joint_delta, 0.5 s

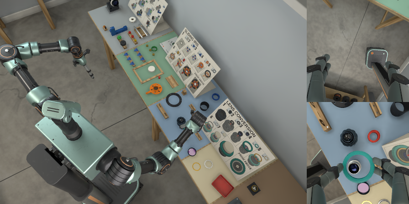R joints 31 14 81 22 -107 45, 585 -293 104, 9 16 -98, 72 -69 -5, 65, tips 0 -41 142, 12 40 143, -12 41 141. L joints -6 105 120 -80 77 -61, 396 423 274, 0 0 -100, 0 -100 0, 126, tips 0 75 145, 12 -74 147, -12 -74 147. Torso joints 804. Base. Camera -11 -474 1535, 36 29 -88, 65 -76 1

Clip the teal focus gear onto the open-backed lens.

R556371388343550450485t500527492i500479497m500479496 L501500501500500501500 B500500500
